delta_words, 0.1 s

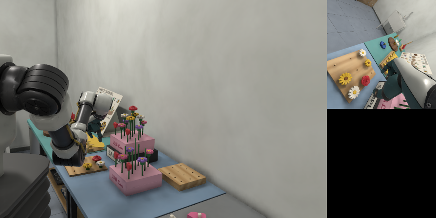R -304 439 1251, 17 97 20, -77 0 64, 34, tips 15 13 125, 14 80 125, 7 44 74, -10 40 66, -21 40 59. Base. Camera 587, 1 22 98, 100 -5 0

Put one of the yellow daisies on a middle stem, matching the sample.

R left 43 down 18 away 24 ccw 5 open 1t500500500i500500500m500500500r500500500l500500500 B500500500
